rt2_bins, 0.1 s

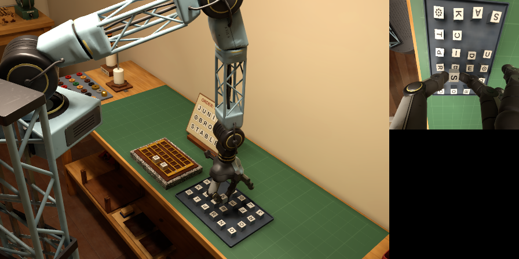R 443 -414 98, 4 -2 -100, 91 -42 5, 20, tips 0 -23 176, 30 110 167, 0 20 178, -30 111 168. Camera -579 -743 1094, 76 34 -56, 44 -90 5

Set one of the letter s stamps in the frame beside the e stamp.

0 133 147 130 128 128 128 246 128 128 128 128 128 128 128 128 128 128 128 128
